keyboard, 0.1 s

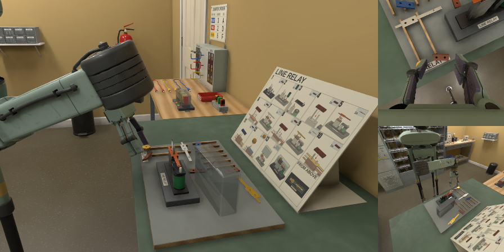R -145 359 756, 46 88 -12, -22 -3 -98, 62. Base. Camera 1266, 1 37 93, 100 -1 0

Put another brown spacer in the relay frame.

> d3 f3 s1 i1 j2 x8
